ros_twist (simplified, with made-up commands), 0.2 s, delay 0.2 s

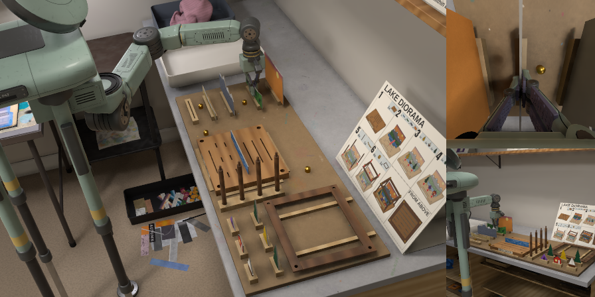R 781 138 62, 0 0 -100, -99 14 0, 2. Base. Camera 117 -1370 1126, 25 73 -63, 92 -39 -9

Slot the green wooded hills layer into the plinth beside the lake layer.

twist: {linear: {x: -0.001, y: 0.001, z: 0.033}, angular: {x: 0.00, y: 0.00, z: 0.00}}
gripper: {position: 0.000}
cmd_vel: {linear: {x: 0.000, y: 0.000}, angular: {z: 0.00}}
